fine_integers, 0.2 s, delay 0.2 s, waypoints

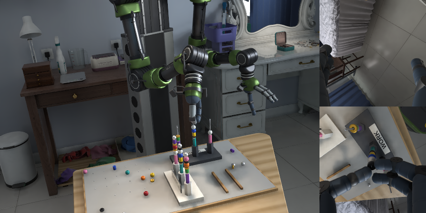R 503 -242 160, 0 0 -100, -66 75 0, 1, tips 0 -10 129, 12 11 131, -12 6 129. L 438 224 68, 66 0 -76, -75 6 -65, 126, tips 0 75 145, 12 -74 147, -12 -74 147. Base. Camera 1346 -957 670, -77 52 -37, 59 81 -9
50336,-24174,16008,11106,-29344,-15,141,0,-1025,12888,1152,1096,13099,-1151,555,12888,43771,22415,6782,-17490,18518,-6566,12610,0,7516,14544,1151,-7406,14655,-1152,-7405,14655,0,0,0

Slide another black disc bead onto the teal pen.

50375,-24120,15644,11111,-29355,-1,0,0,-825,12779,1152,527,12749,-1151,546,12895,43785,22329,6798,-17518,18525,-6610,12610,0,7520,14542,1151,-7410,14652,-1152,-7410,14652,41,28,7
